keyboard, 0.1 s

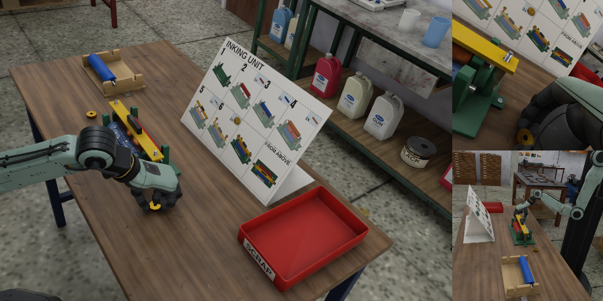R -84 758 646, 0 100 0, 92 0 39, 22, tips 20 33 148, 32 73 150, 8 74 150, -14 52 67. Camera 776, 8 66 75, 99 -12 0

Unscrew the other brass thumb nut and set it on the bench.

-
